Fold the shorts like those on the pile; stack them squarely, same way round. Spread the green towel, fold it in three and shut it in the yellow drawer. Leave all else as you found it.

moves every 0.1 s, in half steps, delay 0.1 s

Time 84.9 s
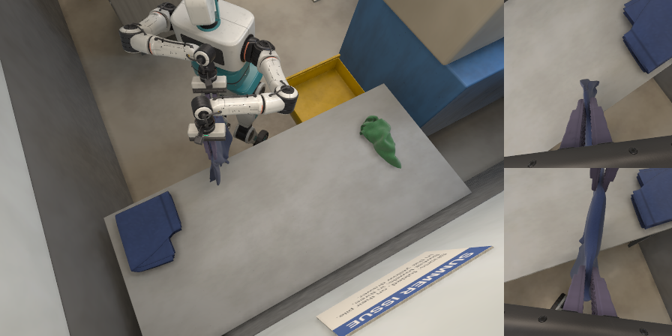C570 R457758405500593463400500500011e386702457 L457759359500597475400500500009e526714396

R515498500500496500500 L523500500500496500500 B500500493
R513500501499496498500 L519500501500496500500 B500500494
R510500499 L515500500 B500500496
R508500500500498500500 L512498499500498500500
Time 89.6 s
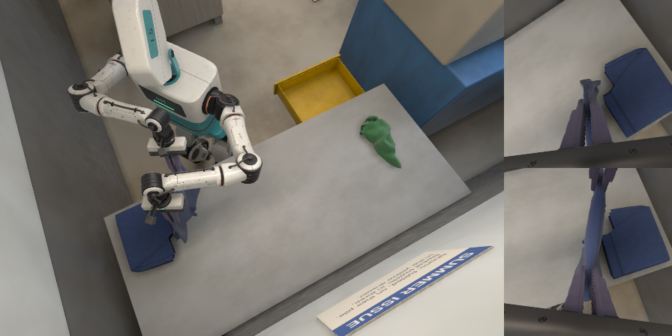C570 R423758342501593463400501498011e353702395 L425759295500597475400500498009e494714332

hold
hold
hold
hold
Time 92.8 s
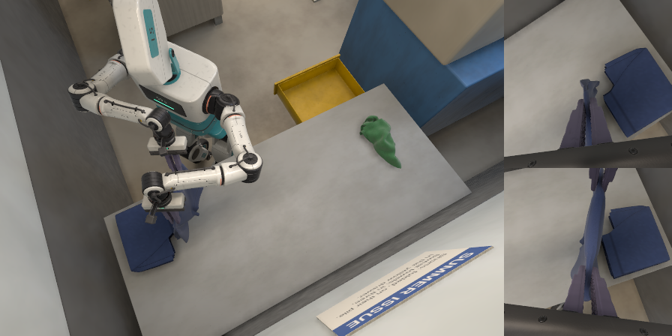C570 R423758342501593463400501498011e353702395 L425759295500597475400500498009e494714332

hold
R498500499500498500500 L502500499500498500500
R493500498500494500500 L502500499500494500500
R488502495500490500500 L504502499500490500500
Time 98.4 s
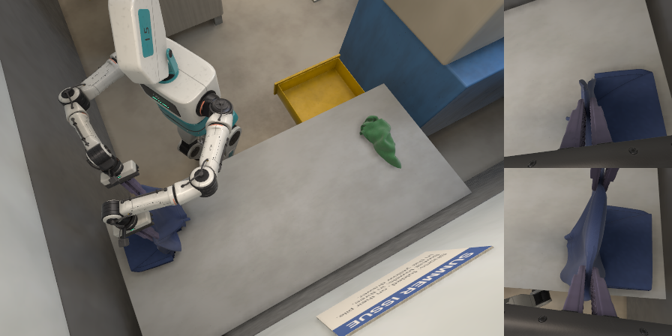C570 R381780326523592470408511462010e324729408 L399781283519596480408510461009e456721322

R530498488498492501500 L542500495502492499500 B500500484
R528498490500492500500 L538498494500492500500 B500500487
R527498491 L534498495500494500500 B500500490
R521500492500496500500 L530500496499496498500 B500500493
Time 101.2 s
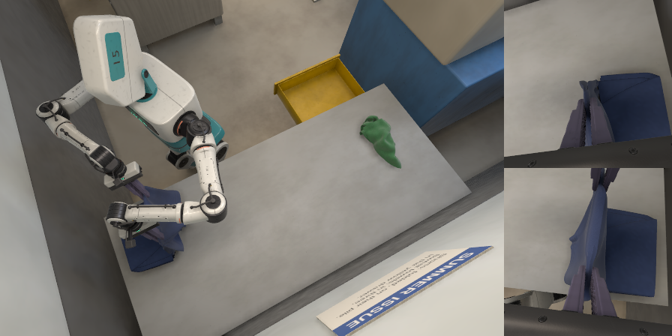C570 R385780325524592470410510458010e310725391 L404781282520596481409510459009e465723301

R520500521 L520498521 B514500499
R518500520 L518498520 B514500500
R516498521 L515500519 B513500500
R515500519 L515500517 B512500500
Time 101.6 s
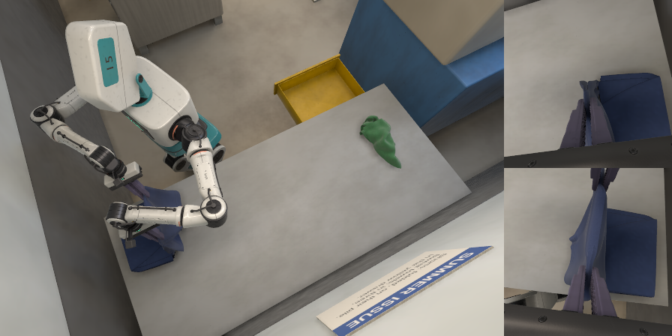C570 R385780324524592470410510458010e306724386 L404780282520596481409510459009e466724297

R512500515 L514498515 B510500500
R512500513 L512498513 B509500500
R511498511 L509500512 B508500500
R509500510 L509500510e507494504 B506500500
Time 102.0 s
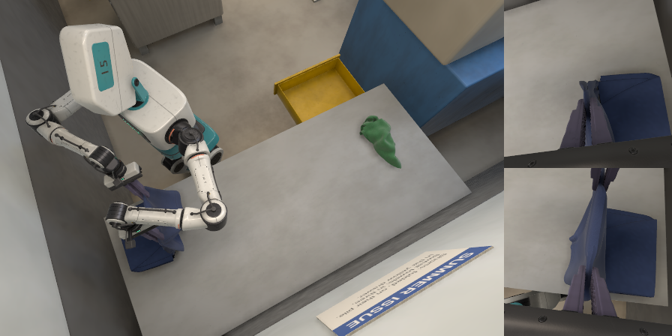C570 R385780324524592470410510458010e304724382 L404781282520596481409510459009e465725295

R506500509 L506500509 B505500500
R504500507 L506498507 B504500500
R503498503
hold
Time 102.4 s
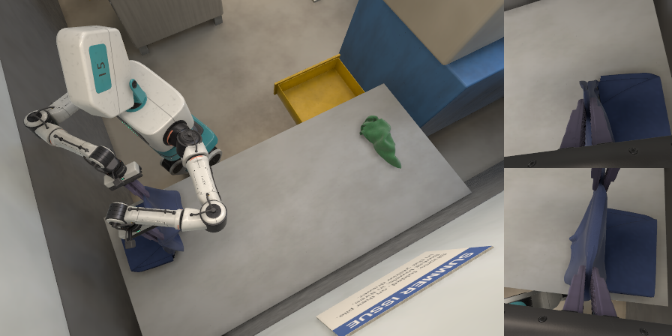C570 R385780324524592471410510458010e302724380 L404781282520596481409510459009e465724293

L501500502
hold
hold
hold
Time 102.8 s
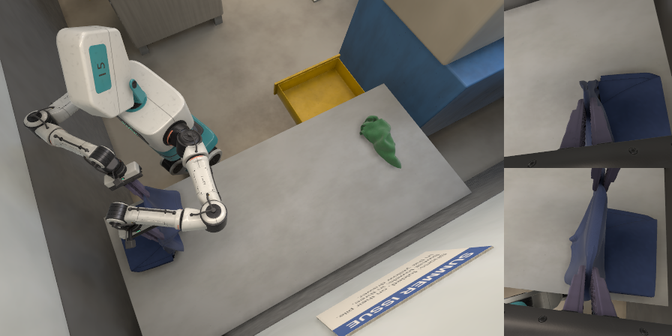C570 R385780324524592471410510458010e303723380 L404781282520596481409510459009e465724293

hold
hold
hold
hold
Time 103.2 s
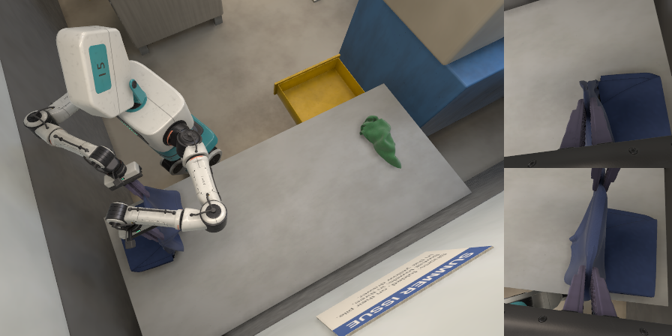C570 R385780324524592471410510458010e303723380 L404781282520596481409511459009e465724293

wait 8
R496502499 L496502499
R489504497501500498500 L491504496501500498500
R481506493 L483506492
R477508490501500496500 L477508490501500496500
R472510489501500496500 L472510489501500496500
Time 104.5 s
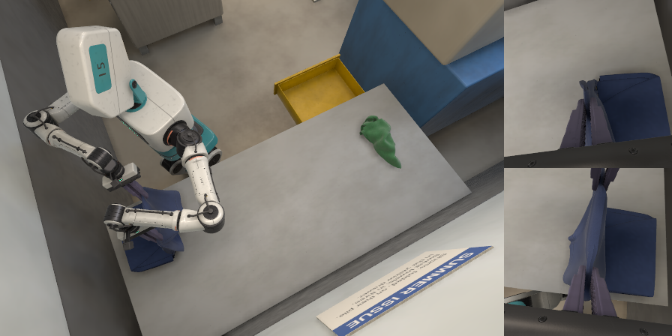C570 R383781324525592471410512458010e301725381 L402781281521596482410512459009e463724293

R468512488503500495500 L470510487501500496500
R468512488502500493500 L468512488501498496500
R470514487500500494500 L470514487503498495500
R472520487501500496500 L472520489503500495500
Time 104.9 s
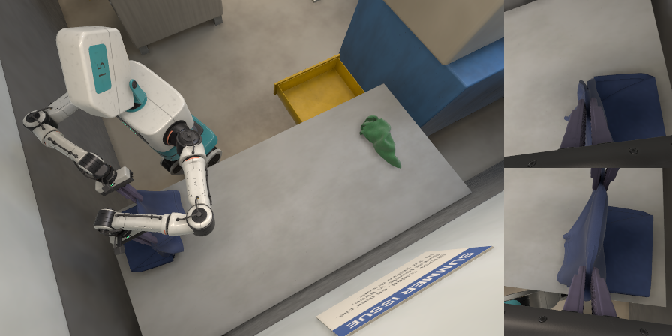C570 R376783321529592473410516459010e296729384 L396784279525595483410516458009e454723290

R474526488501500498500 L477526490501502496500
R477528490501500498500 L478528489501500496500
R478528489501500496500 L477528490
R478528489503500495500 L477528490501500498500
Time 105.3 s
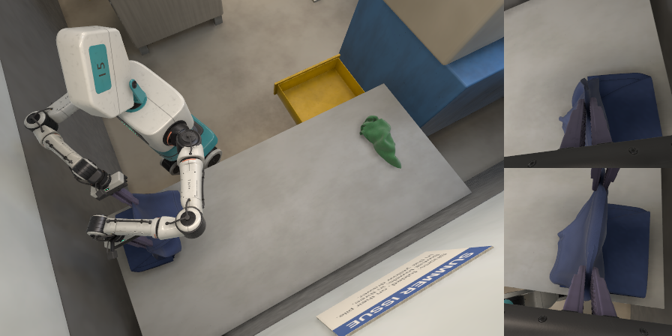C570 R371789318532591474411519459010e293734386 L390789276528595485411520459009e446724288

R477528490 L478528489501500496500
R479526491501502498500 L479526491
R483522492501502496500 L481522493501502498500
R488516495 L488516493
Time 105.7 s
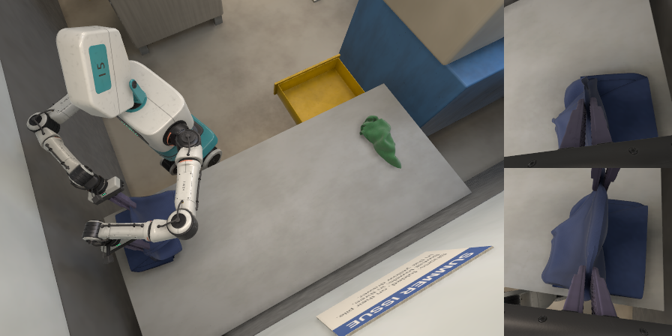C570 R366794316534591475412522459010e291739388 L386795274531594486412523459009e439727288

R491510496 L493510496
R493504498500500500500 L496504499e490494501
hold
hold
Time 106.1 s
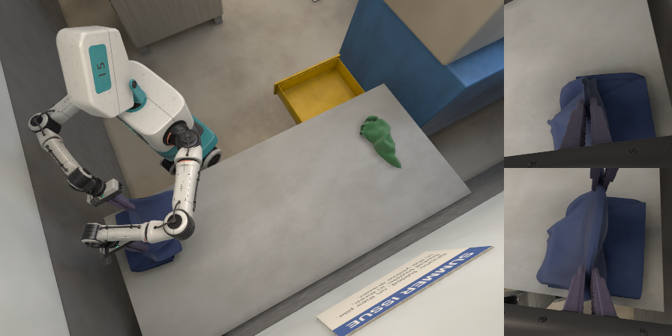C570 R364797315536590475412524460010e290742388 L383798273532594486412524460009e437727287

L502500499
hold
hold
L498500501499500498500
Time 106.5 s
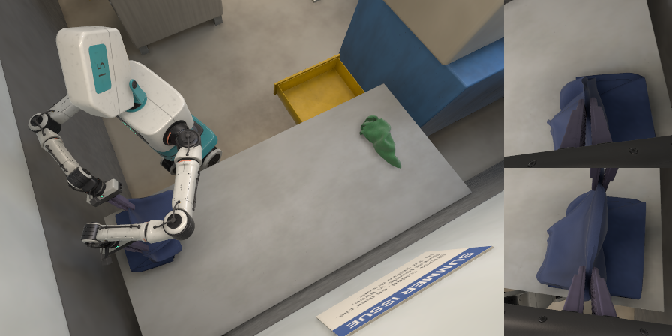C570 R364797315536590475412524460010e290742388 L383798273531594486412524460009e437727287

R500500500
R498504499 L498504499
R493508496501500498500 L493508496502498499500
R486512493 L486512493501498498500
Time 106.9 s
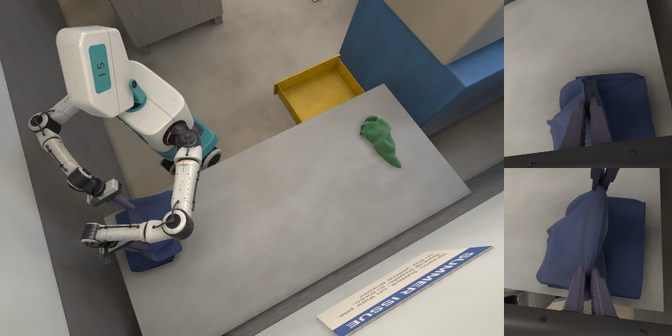C570 R363798315536590475412524459010e290742388 L383798273532594486412524460009e436727287

R481516491501500498500 L481516491501500496500
R477520490501500498500 L477520490
R474522488501500496500e494510508 L474524488501500498500
R474524488501500496500 L474524488501500496500
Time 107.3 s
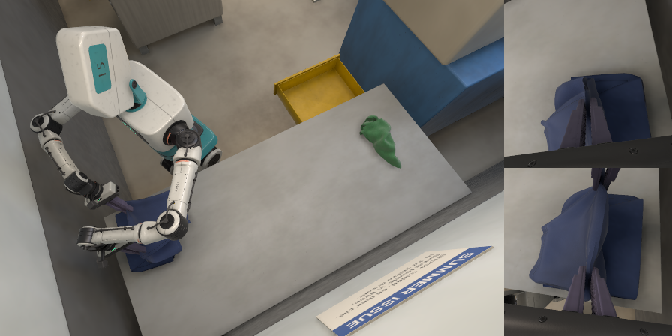C570 R360801313538590477412526460010e290745389 L379802271534593488413527459009e430729288

R472524489501500498500 L474524488
R472524489501500498500 L472524489501500498500
R472524489501500496500 L474524486501500498500
R472524487501500496500 L472522487501500496500
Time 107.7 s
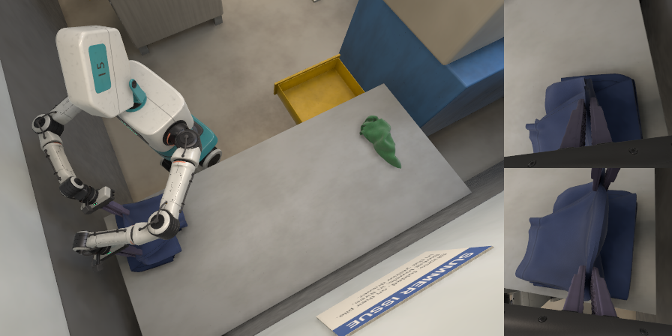C570 R354807311540589478413529460010e289748391 L374807268537592489414530459009e421732288

R472520487501502498500 L472522487
R472520487501502498500 L472520487499500498500
R471518485 L472520487501500498500
R472518487501500498500 L472518487
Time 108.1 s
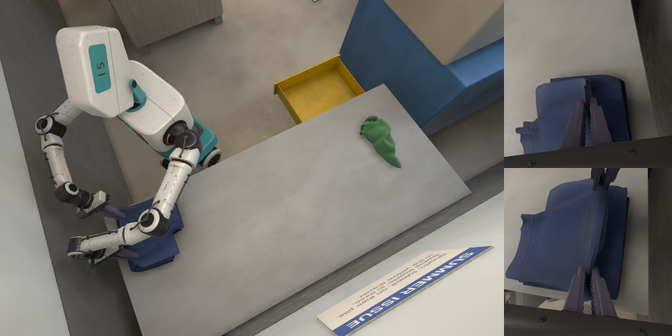C570 R348811308543588479414532460010e289751391 L367812265539591490415533459009e412736291

R477516490 L477516490499502498500
R483510492 L483510492
R488506495500500500500 L488506495
R493504498 L493504496500500500500
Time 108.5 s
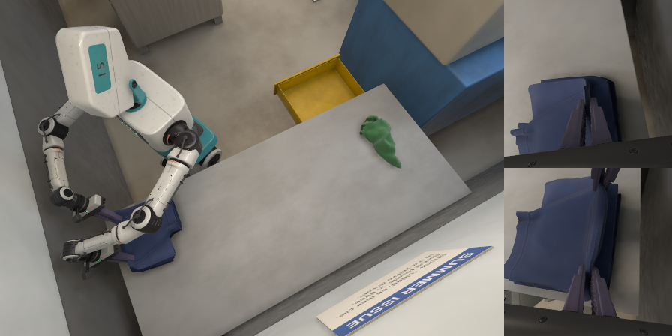C570 R343815305544587479415534461010e290754391 L362815263541591491415534460009e404739294

hold
hold
hold
hold
hold
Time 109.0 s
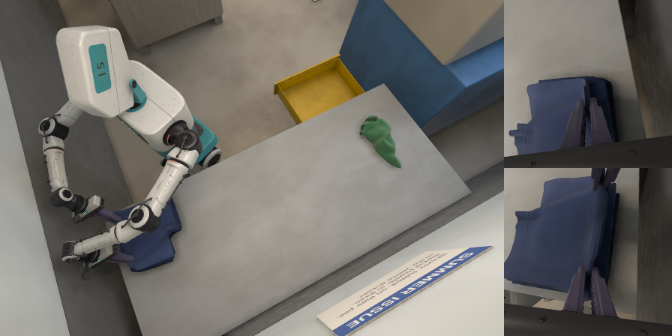C570 R342815305544587480415534460010e290754391 L362816263541591491415534460009e403739295

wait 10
R493502498 L494502500
R489504497 L487502499
R487506497 L485504498
R487504499 L487504497
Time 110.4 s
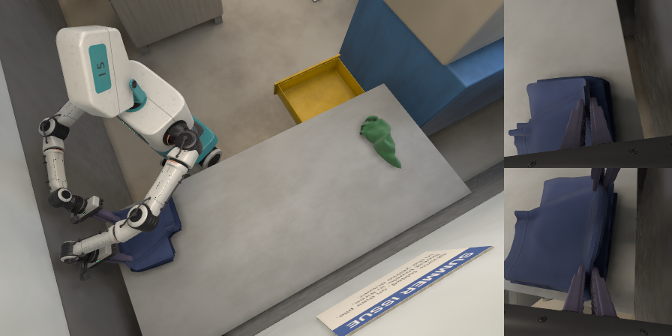C570 R341816305544587480415534460010e290754391 L360816263541591491415535460009e401740295

R491502498
R496500499
hold
hold
R498500501500500500540 L500500500500500500540
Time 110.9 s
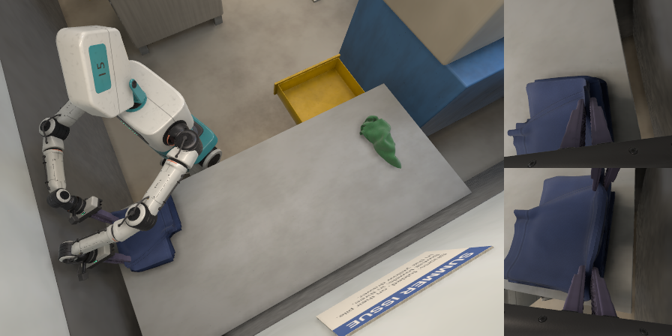C570 R339816305544587480415534460010e290754391 L359817262541591491415534460009e399741297

L500500500500500500540
L500500500500500500540
L500500500500500500539
hold
hold
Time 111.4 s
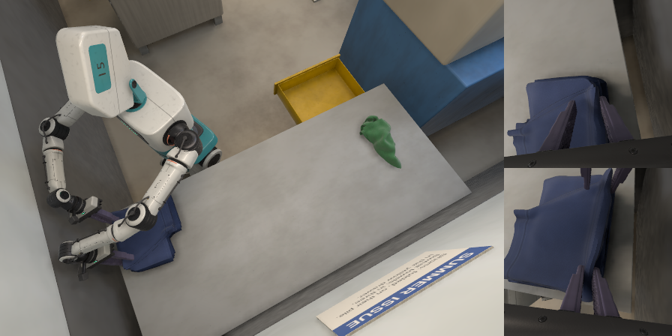C570 R339816305544587480415534460025e290754391 L359817262541591490415534460049e399741296

L500500500
hold
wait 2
R499490498 L498490501501500502500
R499480498499500502500 L498480499
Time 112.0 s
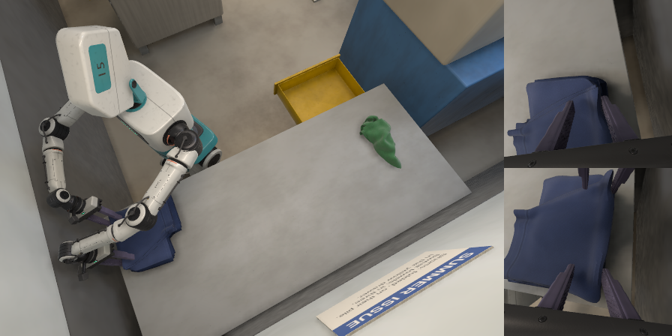C570 R339816305544587480415534461050e290754391 L359817262541591491415534460050e399741296

R498466499497500505500 L495466497497500505500
R496456499497500505500e492468500 L495456497498500507500
R495444497498500507500 L495446497498500507500e519462493
R498442501498500509516 L498442501498500509516
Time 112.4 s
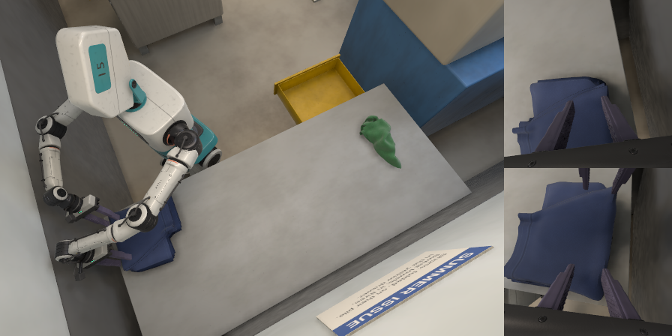C570 R338809304542588478414531460050e289750391 L358810262538592489414531460050e402737295

R511446511499498511500 L511444510497500511500
R522450521500498515531 L526450518500500515531
R530452525500498516500 L531452523500498516500
R530452527500498516530 L531452523500498515515
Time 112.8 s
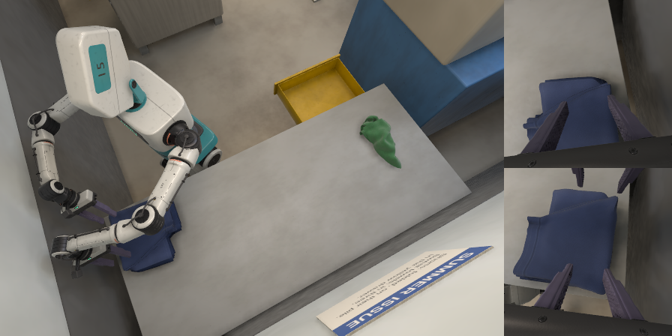C570 R340798306534591477412523459067e288742391 L360798264530595487411522460082e412729291

R530454527500498515500 L531452523502498514500
R530454527502498514514e511450493 L531454523502498514515
R530452527502498514500 L533454522502498514500
R530454527502498516512 L531454523502498514511e562482500
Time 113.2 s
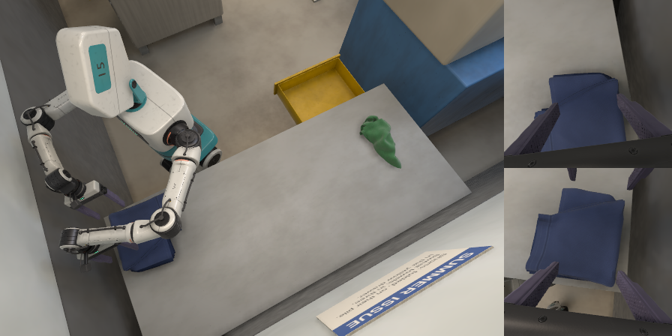C570 R347787312524595477410512458111e290732390 L367788269518597487410511459112e429724288

R527458524502498514500 L528456519501498512500e557482503
R522464521501500512505 L523462517501500510505
R517472516500500508500 L518472512500500508500
R511480510500498506500 L513482509502500506500
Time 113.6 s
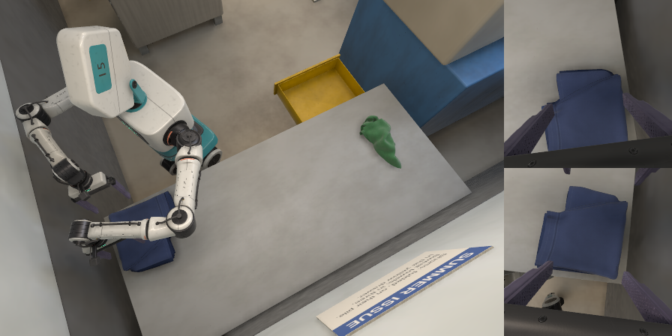C570 R353778318513597478410503457128e294722388 L373778273508599487409502458128e441721289

R505490505501498502500 L505492505
L502498501
hold
hold
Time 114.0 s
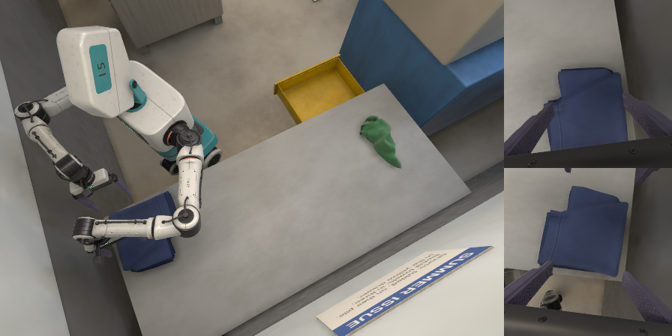C570 R354775319511597478410500457128e295720387 L375776274506599488409500458128e445720289

hold
B495500500
B487500500
B477500500
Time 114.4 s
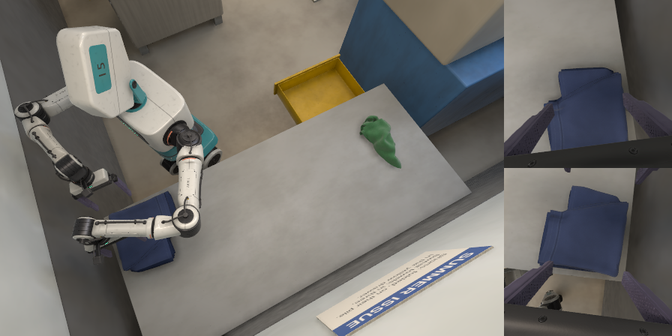C570 R354775319511597478410501457128e295720388 L375776274506599488409500458128e445720290

B468500500
L501498502 B460500500
B453500500
B446500500
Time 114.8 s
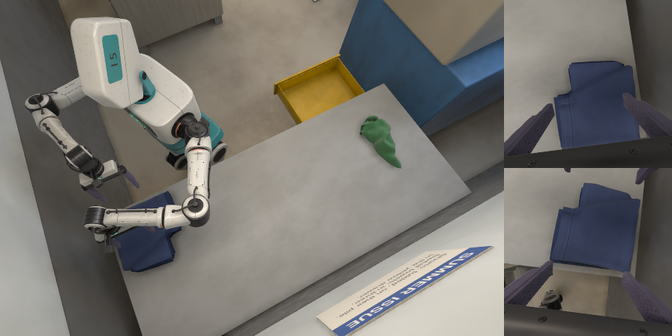C570 R363775329511597478410501457128e304720397 L383776284506599488409500458128e453720299

B441500500
B437500500
B434500500
B432500500
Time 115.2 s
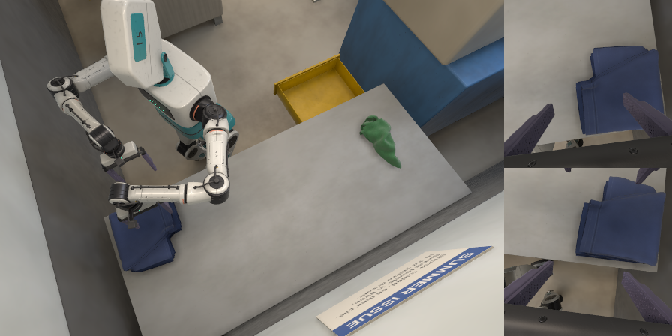C570 R379775348511597478410501457128e320720417 L400776304506599488409500458128e470720319

B431500500
B432500500
B434500501
B438500501
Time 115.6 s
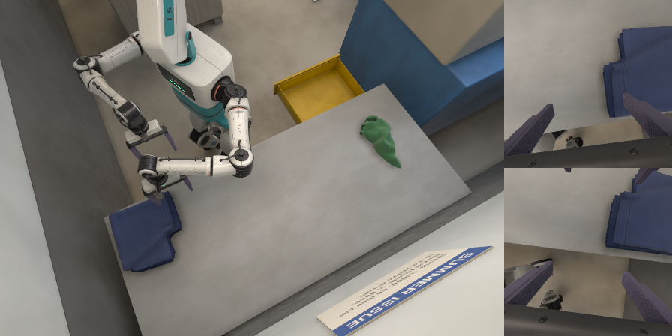C570 R399775371511597478410501457128e340720439 L420776327506599488409500458128e489720341

B443500500
B448500500
B454500500
B462500500
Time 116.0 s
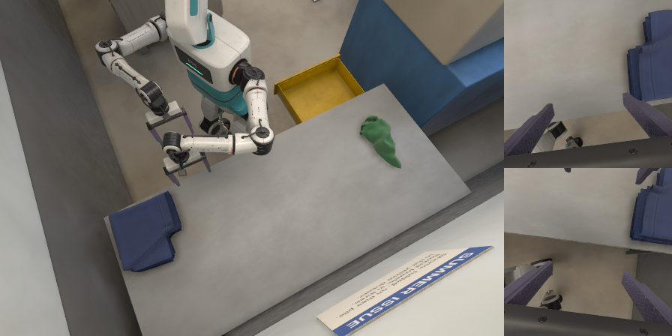C570 R416775391511597478410500457128e356720459 L436776346506599488409500458128e506720361

B471500500
B480500500
B489500500
hold
